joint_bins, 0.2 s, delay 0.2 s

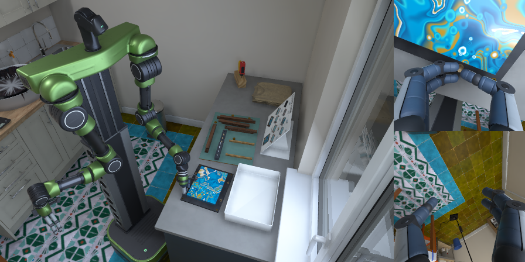R joints 100 -20 125 -20 -95 -100, 43 -495 196, 32 -13 -94, 95 0 32, 84, tips 0 -51 146, 12 50 147, -12 50 147. L joints -9 -21 95 28 -52 114, 336 160 15, 2 15 -99, 51 -85 -12, 2, tips 0 10 129, 12 -9 131, -12 -8 131. Torso joints 799. Base. Camera 1065 -599 1443, -47 57 -67, 79 61 -3

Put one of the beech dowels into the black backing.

128 128 128 128 128 128 170 128 128 128 128 128 128 128 128 128 128 128 128 128 128 128 1 128 128 128 128 128 128 128 128 128 128 128 128 128
